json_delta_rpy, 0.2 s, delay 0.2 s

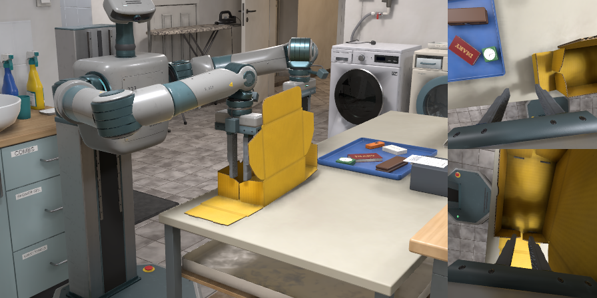R 581 -119 79, 2 0 -100, 100 0 2, 33. L 555 236 114, 0 1 -100, 0 -100 -1, 69. Base. Camera 1412 -1330 570, -57 78 -28, 81 59 0

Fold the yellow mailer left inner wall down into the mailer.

{"right": {"grip": 0.25}, "left": {"position": {"x": 1.9, "y": -9.7, "z": -5.9}, "rotation": {"roll": -7.1, "pitch": -0.3, "yaw": -0.1}}}
